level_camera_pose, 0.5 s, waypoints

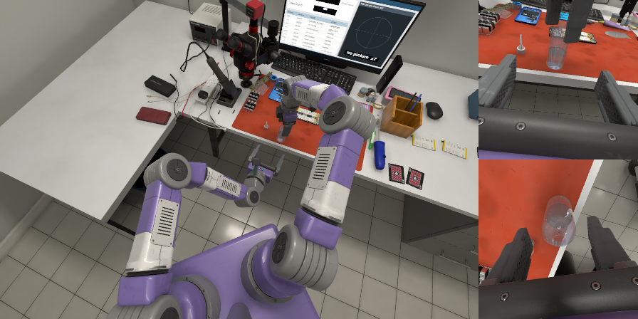R 191 792 596, 0 100 0, 8 0 -100, 66. L 123 791 461, 43 17 88, 90 0 -44, 94. Camera 885, 0 88 48, 100 0 0
R548698399500600500508500400066 L531698365543517588590500456094

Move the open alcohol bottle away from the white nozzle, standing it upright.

R548703399500600500508500400058
